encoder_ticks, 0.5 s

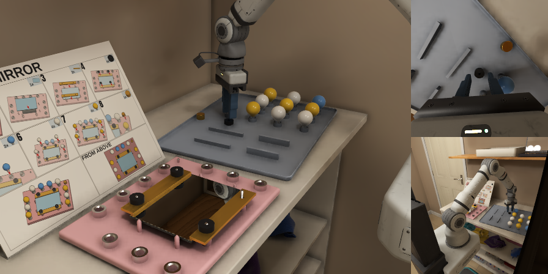R joints 11 46 90 0 44 -64, 650 -113 45, 0 0 -100, 80 -60 0, 38. Torso joints 510. Base. Camera 59 841 475, 52 -74 -41, -82 -58 0
2173,2576,3067,2051,2547,1314,38,510,0,0,2048

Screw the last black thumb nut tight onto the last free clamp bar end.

2172,2602,3069,2051,2519,1315,38,510,0,0,2048
